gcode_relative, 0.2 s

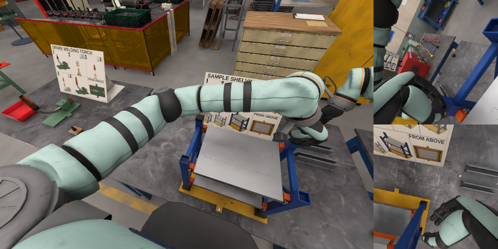R 507 -257 993, -76 53 -37, 27 -26 -93, 24, tips 13 21 105, 18 58 105, 4 58 105. L 422 -203 1037, 24 -2 -97, 2 100 -1, 19, tips 9 -23 104, 15 -55 104, 2 -55 105. Base. Head 19 46. Camera 117 26 1393, 59 23 -78, 33 -94 -3

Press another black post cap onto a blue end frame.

T2 G91 G1 X0.3 Y0.3 Z4.6 A0.0 B0.0 C0.0 S4.3
